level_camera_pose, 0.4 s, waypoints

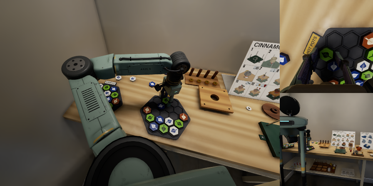R 149 506 350, 0 100 0, 29 0 -96, 50. Base. Head -10 52. Camera 540, 0 79 62, 100 0 0
R537626338500600500529500404050 B500500500 E500500

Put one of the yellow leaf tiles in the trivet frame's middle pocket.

R536623341500600500529500404050
